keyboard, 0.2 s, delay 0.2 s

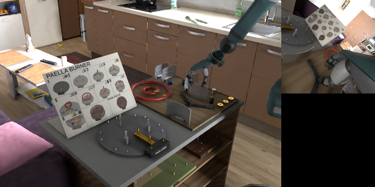R 284 589 1240, 0 100 -1, -92 0 40, 35, tips 15 22 125, 24 71 126, 6 72 126. Base. Camera 751, 0 46 89, 100 -1 0

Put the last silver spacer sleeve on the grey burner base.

> d28 w36 e6 x1
